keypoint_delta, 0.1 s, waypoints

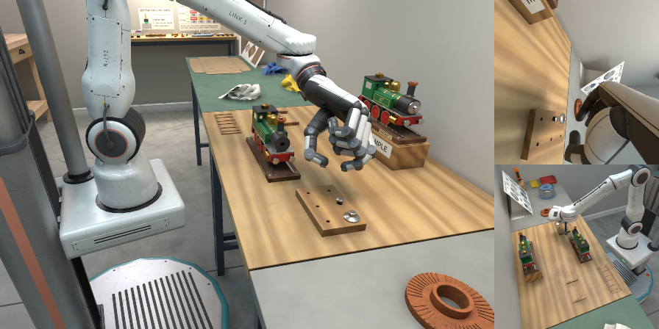R 179 318 558, -24 75 -61, 91 -5 -42, 11, tips 24 44 154, 25 90 156, 9 62 105, -14 57 94, -30 55 84. Base. Camera 1260, 0 48 88, 100 -1 0

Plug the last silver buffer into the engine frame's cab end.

R510514497481484495488485488t500500501i500500500m500500500r500500500l500500500 B500500501
